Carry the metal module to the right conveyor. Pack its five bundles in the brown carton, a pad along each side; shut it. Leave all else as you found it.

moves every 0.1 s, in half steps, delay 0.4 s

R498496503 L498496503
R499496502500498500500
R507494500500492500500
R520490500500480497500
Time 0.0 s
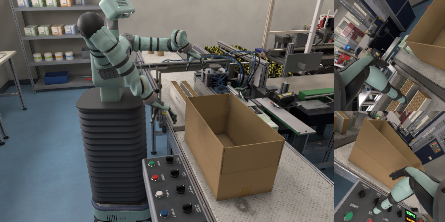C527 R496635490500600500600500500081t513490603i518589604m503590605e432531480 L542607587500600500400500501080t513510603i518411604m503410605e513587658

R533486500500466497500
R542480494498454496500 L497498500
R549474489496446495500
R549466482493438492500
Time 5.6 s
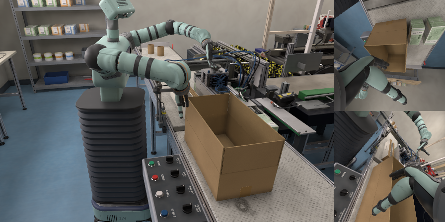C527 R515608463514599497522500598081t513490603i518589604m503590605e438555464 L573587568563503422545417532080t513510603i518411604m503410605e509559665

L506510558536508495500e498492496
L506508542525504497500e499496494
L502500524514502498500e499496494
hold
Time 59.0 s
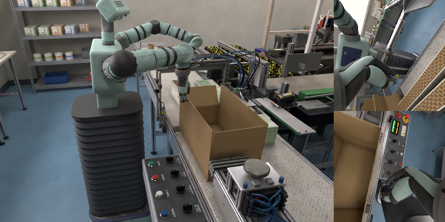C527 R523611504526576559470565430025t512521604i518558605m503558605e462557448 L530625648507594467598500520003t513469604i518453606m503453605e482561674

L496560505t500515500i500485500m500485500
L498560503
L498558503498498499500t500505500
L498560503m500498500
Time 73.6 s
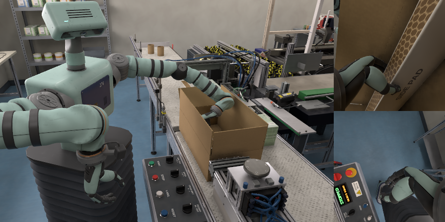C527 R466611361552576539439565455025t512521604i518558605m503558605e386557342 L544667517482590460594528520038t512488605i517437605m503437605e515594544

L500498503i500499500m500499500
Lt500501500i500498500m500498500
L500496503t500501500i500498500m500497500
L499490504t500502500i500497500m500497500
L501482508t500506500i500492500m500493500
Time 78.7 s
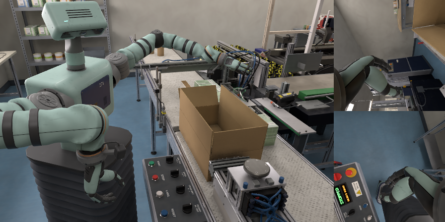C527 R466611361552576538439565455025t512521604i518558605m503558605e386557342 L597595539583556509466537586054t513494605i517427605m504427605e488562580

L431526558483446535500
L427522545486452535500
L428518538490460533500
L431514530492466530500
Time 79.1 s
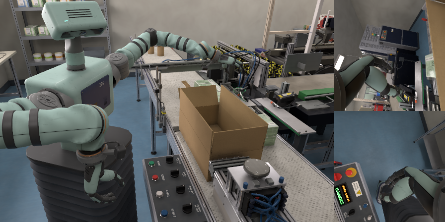C527 R466611361552576538439565455025t512521604i518558605m503558605e386557342 L587600559552579531419535548054t513494605i517427605m504427605e480561585

L440510522495472526500
L449506517497478520500
L457502513498484516500
L470500510500490513500
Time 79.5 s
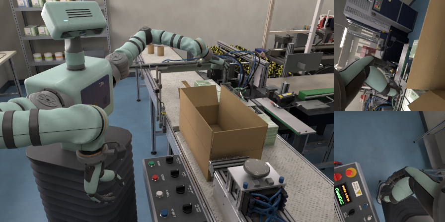C527 R466611361552576538439565455025t512521604i518558605m503558605e386557342 L571606569520592535402516515054t513494605i517427605m504427605e473560588

L484498505500494507500
L493498500
hold
hold
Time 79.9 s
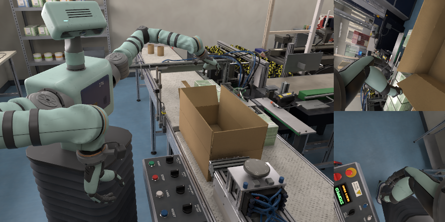C527 R466611361552576538439565455025t512521604i518558605m503558605e386557342 L560608572502594534400502500054t513494605i517427605m504427605e469559589

hold
hold
hold
L497496498
hold
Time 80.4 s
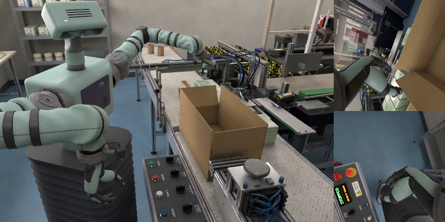C527 R466611361552576538439565455025t512521604i518558605m503558605e386557342 L559608572499594534400500498054t513494605i517427605m504427605e469559590

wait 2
B498504502
B494515508
B489528515
B486534518
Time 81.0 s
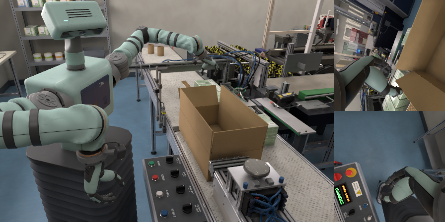C527 R466611361552576538439565455025t512521604i518558605m503558605e386557342 L558608572499594534400500498054t513494605i517427605m504427605e469559590

B488530515
B493519509
B498511506
B500517509
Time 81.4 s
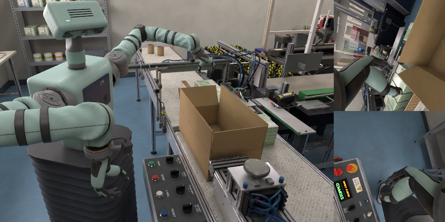C527 R469612370551576541440565453025t512521604i518558605m503558605e389557348 L555607583498594535400500495054t513494605i517427605m504427605e465559598

B501531516
B502543522
B501551526
B501553527
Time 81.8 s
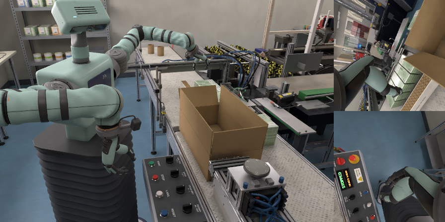C527 R472610384550576541442565451025t512521604i518558605m503558605e393557358 L550608600498594533400500492054t513494605i517427605m504427605e461559610

B501548525
B501536519
B500521511
hold
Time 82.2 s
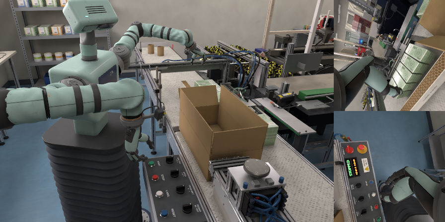C527 R485611406546576545445565447025t512521604i518558605m503558605e407558373 L549608627495594534401500485054t513494605i517427605m504427605e458559629

hold
hold
hold
hold
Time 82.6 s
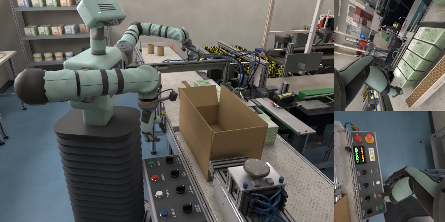C527 R493610424544577547448564444025t512521604i518558605m503558605e416557389 L545609647493594533402500480054t513494605i517427605m504427605e454559647

hold
hold
hold
hold
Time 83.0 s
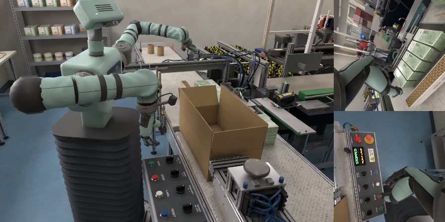C527 R492611421544576547448565445025t512521604i518558605m503558605e417557388 L545607645493594534402500480054t513494605i517427605m504427605e454559647

hold
L498526499t500504500i500496500m500496500
L499560502
L500582500
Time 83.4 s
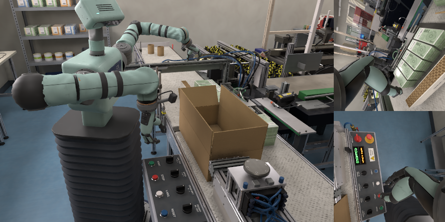C527 R492611422544576547448565444025t512521604i518558605m503558605e417557389 L545608646493594533402500480054t513494605i517427605m504427605e454559647

L501596498
L500602497
L498602496
L498600496
